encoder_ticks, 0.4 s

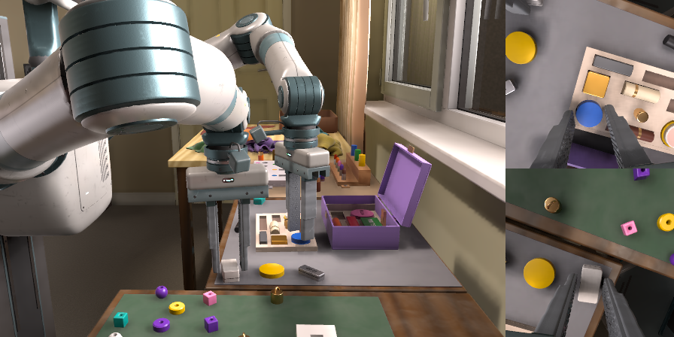R joints 115 47 -110 138 100 -77 -12, 417 -208 757, 0 0 -100, -99 -16 0, 35. L joints 116 2 -114 93 116 -68 105, 549 -82 767, 0 0 -100, -41 91 0, 42. Torso joints 454. Base. Camera 466 -917 1091, -1 97 -23, 100 1 -2
3351,2585,792,3615,3181,1175,1906,35,3365,2071,746,3112,3367,1280,3244,42,454,0,0,2048

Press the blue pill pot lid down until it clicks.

3352,2585,792,3615,3181,1175,1906,35,3363,2074,748,3112,3368,1281,3242,0,454,0,0,2048
